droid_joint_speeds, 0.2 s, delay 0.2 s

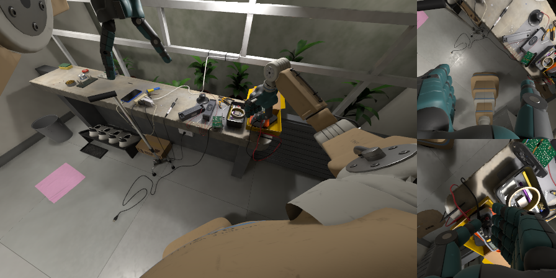R joints 22 53 88 48 -101 -4, 529 -537 119, 14 -8 -99, 98 14 13, 23, tips 0 -26 180, 43 23 184, 14 23 184, -14 23 184, -43 23 184. L joints 115 1 1 24 -106 114, 660 -33 434, 1 0 -100, 0 -100 0, 156, tips 0 97 180, 43 -93 183, 14 -93 183, -14 -93 183, -43 -93 183. Torso joints 462. Camera 101 -38 635, 57 -26 -78, -42 -91 0

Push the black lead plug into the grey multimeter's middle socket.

[-0.02, -0.01, -0.01, -0.02, 0.02, -0.01, 0.85, 0.000, 0.000, 0.000, 0.000, 0.000, 0.000, 0.000, 0.000, 0.000, 0.000, 0.000, 0.000, 0.000, 0.000, 0.000, -0.01, 0.00, 0.01, 0.00, 0.00, 0.00, 0.00, 0.000, 0.000, 0.000, 0.000, 0.000, 0.000, 0.000, 0.000, 0.000, 0.000, 0.000, 0.000, 0.000, 0.000, 0.000, 0.000]
